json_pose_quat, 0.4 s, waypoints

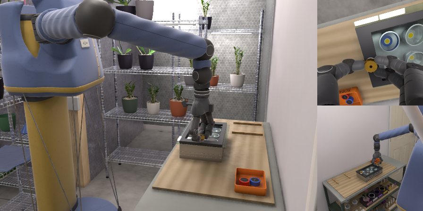R 785 -357 103, 0 0 -100, 36 93 0, 18, tips 0 -22 158, 15 19 159, -15 19 159. Base. Camera 870 -1510 551, -21 94 -26, 98 22 -1
{"arm": {"position": [0.785, -0.357, 0.103], "rotation": [0.001, 0.184, 0.983, -0.002], "gripper": 0.018, "thumb": [0.000, -0.022, 0.158], "index": [0.015, 0.019, 0.159], "middle": [-0.015, 0.019, 0.159]}, "base": [0.000, 0.000, 0.000]}

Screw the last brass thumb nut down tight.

{"arm": {"position": [0.784, -0.356, 0.105], "rotation": [0.003, 0.547, 0.837, 0.000], "gripper": 0.004, "thumb": [0.000, -0.010, 0.152], "index": [0.015, 0.011, 0.155], "middle": [-0.015, 0.011, 0.155]}}
